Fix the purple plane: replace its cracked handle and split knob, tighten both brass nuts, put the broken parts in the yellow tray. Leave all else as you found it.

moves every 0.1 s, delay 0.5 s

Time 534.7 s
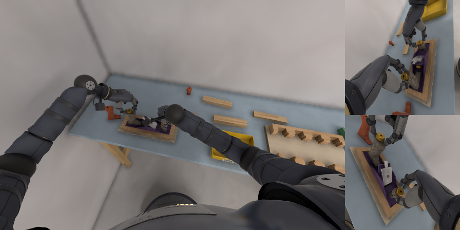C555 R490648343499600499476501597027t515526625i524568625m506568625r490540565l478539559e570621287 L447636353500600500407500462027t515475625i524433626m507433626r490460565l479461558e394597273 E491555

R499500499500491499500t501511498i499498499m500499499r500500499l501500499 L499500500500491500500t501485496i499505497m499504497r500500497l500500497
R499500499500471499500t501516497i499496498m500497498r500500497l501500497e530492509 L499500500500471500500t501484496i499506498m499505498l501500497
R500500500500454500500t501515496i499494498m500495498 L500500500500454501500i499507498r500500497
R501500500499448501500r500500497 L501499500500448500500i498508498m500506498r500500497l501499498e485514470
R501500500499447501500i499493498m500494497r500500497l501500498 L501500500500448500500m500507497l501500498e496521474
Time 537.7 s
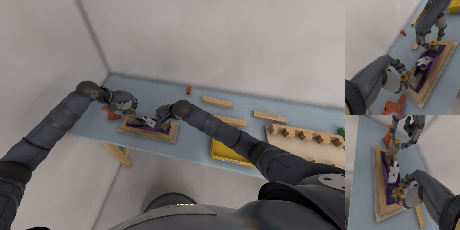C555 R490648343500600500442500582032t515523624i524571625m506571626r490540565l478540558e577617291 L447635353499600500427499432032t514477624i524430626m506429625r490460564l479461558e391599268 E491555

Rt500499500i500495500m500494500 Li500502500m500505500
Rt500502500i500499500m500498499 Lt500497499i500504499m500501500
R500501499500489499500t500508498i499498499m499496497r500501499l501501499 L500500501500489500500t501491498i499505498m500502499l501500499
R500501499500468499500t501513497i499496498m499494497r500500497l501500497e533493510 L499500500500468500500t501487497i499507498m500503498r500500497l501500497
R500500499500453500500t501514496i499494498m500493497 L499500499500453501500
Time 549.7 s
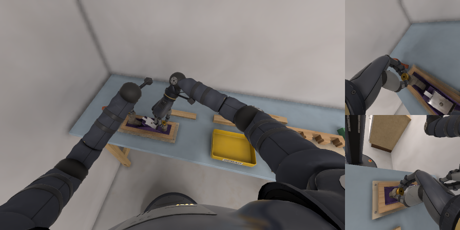C555 R490648343500600499429499429018t515529624i524563625m506562625r490541557l478541552e565597313 L447635353500600500580500439018t514472625i524438626m506438625r490459557l478459551e422614275 E491555

R499499500501553501500m500503500e510530466 L500500500500554499500l501501505
R500500500501553500500r500498503l501500502 L499500500500552499500i499499500
R499500500501551500500r500500502 L499499500500551499500t501499500r500500502l500500503
R499500501501550500500r500500502 L500499500500550499500r499500502
R500500501500550500500r500500502l500500502 L499499501500550499500l500500502
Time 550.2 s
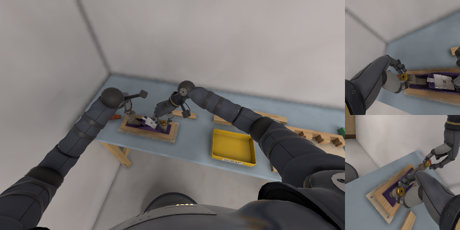C555 R490648343501600499400501496029t515525624i524569625m507569626r491541559l478540554e578602306 L448635353499600499517500401030t514477625i524432626m507432625r491460559l478460554e406611269 E491555

R500499500500551500500t500505500i500495500m500494500r499501503l500499503 L499499501500551499500t500493500i500506500m500505500r500500503
R500500500500553499500 L500500501500553499500r500500502
R500500500501548499500t500505500i500495500m500494500 L500499501500548499500t500494500i500506500m500505500
R499500500501528499500t500505500i500495500m500494500 L501499500500528499500t500495500i500506500m500505500
R500500499500510499500t501500500i500495500m500494500 L501499500t500500499i500506500m500505500
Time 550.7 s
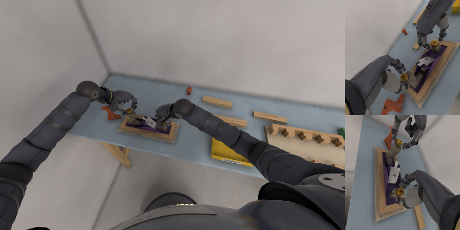C555 R490648343500600499439500579032t515523624i524570625m507571626r491540563l479540556e577617290 L448635353499600499430499429032t515477625i523429626m507429625r490460564l479461559e392600268 E491555

Ri500495500m500494500 L501500500500501500500i500502499m500505500
Rt500503499i500499500m500498499 Lt500494498i500503499m500501499
Rt500509498i499497499m499496498r500500499l500500499 Lt501487497i499504498m500502498r500500498l500500498
R499500499500493499500t500514497i498495498m499495497r500500497l501500497 L499499500500493500500t501482496i499506498m499503498r500500497l501500497
R500500499500472500500t501515496i498493498m499493497 L500500500500473501500i499507498m499505498
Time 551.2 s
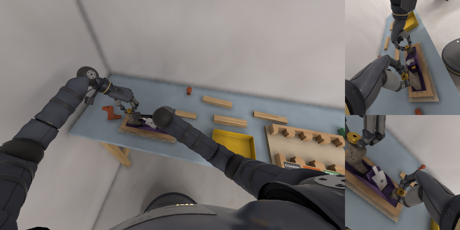C555 R490648343499600500508500600020t514528625i524563625m507563626r490540566l479539559e557625281 L448635353500600500400500494020t515471625i524437626m507436625r490460566l479461560e398593281 E491555

R501500500500455500500i499493498r500500497l501501497 L501500500500455501500t501485496i499508498r500500497l501499497
R501500500500449500500r500500497l501501497 L502499499501449500500r500500497
R500500500499449500500t500513496 L501500500501450499500t502486496l500500498
R500500500499450501500r500500497l500500498 L501500500500451499500t504486496r500500497l500500498e500515482
R500500500500450501500 L501500501500450500500
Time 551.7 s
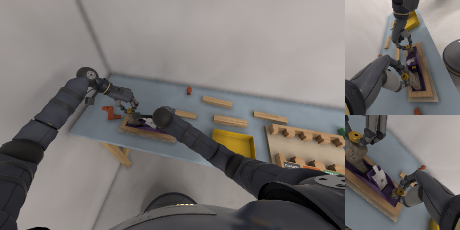C555 R490648343500600500500500600018t515529624i524562626m506562626r490540564l479539557e557625282 L448635353500600499401500485017t515470624i524437626m506437625r490460564l479461558e398593280 E491555

R501500500500449501500r500501497l500500498 L501500501500448500500r500499497l500499498
R501500500499447500500 L501500501500447500500
R501500500499446500500 L501500501500446501500r500499498l500499498
R500500500499445500500t499513497m501492497r500501498l500501499 L501500501500445501500
R500500500499445501500 L501500501500444501500
